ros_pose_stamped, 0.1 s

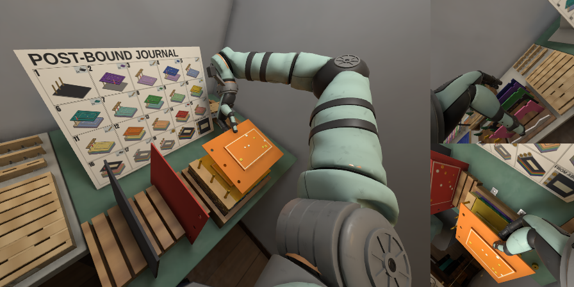R 394 -381 141, -96 25 -14, 17 10 -98, 0, tips 15 36 104, 18 47 105, 4 45 104. L 430 270 234, 0 0 -100, -100 0 0, 81, tips 13 10 103, 18 -89 104, 3 -90 105. Base. Head -44 32. Camera 223 -63 411, 41 -59 -69, -66 -72 22
right_pose: {position: {x: 0.3940, y: -0.3809, z: 0.1409}, orientation: {x: -0.565, y: -0.503, z: 0.364, w: 0.544}}
right_gripper: {position: 0.0000}
right_thumb: {thumb_x: 0.0149, thumb_y: 0.0362, thumb_z: 0.1037}
right_index: {index_x: 0.0177, index_y: 0.0468, index_z: 0.1050}
right_middle: {middle_x: 0.0043, middle_y: 0.0450, middle_z: 0.1043}
left_pose: {position: {x: 0.4302, y: 0.2700, z: 0.2336}, orientation: {x: 0.707, y: -0.707, z: 0.001, w: 0.001}}
left_gripper: {position: 0.0806}
left_thumb: {thumb_x: 0.0127, thumb_y: 0.0103, thumb_z: 0.1033}
left_index: {index_x: 0.0178, index_y: -0.0890, index_z: 0.1043}
left_middle: {middle_x: 0.0034, middle_y: -0.0895, middle_z: 0.1052}
base: {forward: 0.0000, left: 0.0000, turn_left: 0.000}
head: {pan: -0.772, tilt: 0.550}

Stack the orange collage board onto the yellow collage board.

right_pose: {position: {x: 0.3935, y: -0.3755, z: 0.1379}, orientation: {x: -0.553, y: -0.494, z: 0.367, w: 0.562}}
right_thumb: {thumb_x: 0.0181, thumb_y: 0.0575, thumb_z: 0.0930}
right_index: {index_x: 0.0168, index_y: 0.0339, index_z: 0.0995}
right_middle: {middle_x: 0.0042, middle_y: 0.0378, middle_z: 0.1006}
left_pose: {position: {x: 0.4305, y: 0.2698, z: 0.2334}, orientation: {x: 0.707, y: -0.707, z: 0.000, w: 0.001}}
base: {forward: 0.0001, left: 0.0001, turn_left: 0.000}
